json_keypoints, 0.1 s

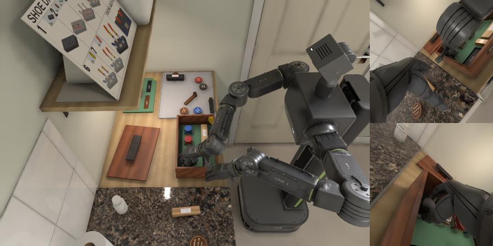R 599 143 57, 9 -2 -100, 97 -22 9, 37, tips 12 14 104, 20 64 105, 5 64 105, -9 36 47, -18 35 43. L 468 285 190, 0 0 -100, -97 25 0, 81, tips 13 10 103, 18 -89 104, 3 -90 105, -11 -90 102, -24 -88 86. Base. Camera 576 732 1088, 3 -63 -78, -100 -1 -3
{"right": {"points": [587.8, 146.0, 176.7, 570.8, 149.5, 54.5, 626.5, 136.7, 59.9], "thumb": [12.1, 13.7, 104.4], "index": [19.6, 63.6, 105.5], "middle": [4.8, 63.8, 105.5], "ring": [-8.7, 35.5, 47.2], "little": [-18.3, 35.0, 42.8]}, "left": {"points": [468.9, 285.2, 310.5, 419.7, 297.7, 190.7, 517.1, 272.6, 190.3], "thumb": [12.7, 10.3, 103.3], "index": [17.8, -89.0, 104.3], "middle": [3.4, -89.5, 105.3], "ring": [-10.6, -90.1, 102.1], "little": [-23.7, -87.9, 85.8]}, "base": [0.0, 0.0, 0.000]}

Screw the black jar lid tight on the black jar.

{"right": {"points": [585.7, 144.8, 188.4, 567.9, 145.5, 65.7, 629.6, 140.6, 72.5], "thumb": [12.1, 10.7, 104.4], "index": [19.6, 67.6, 105.5], "middle": [4.8, 67.3, 105.5], "ring": [-8.8, 35.6, 48.1], "little": [-18.2, 34.5, 44.3]}, "left": {"points": [468.9, 285.0, 310.6, 419.7, 297.6, 190.8, 517.1, 272.5, 190.3]}, "base": [0.0, 0.1, 0.000]}
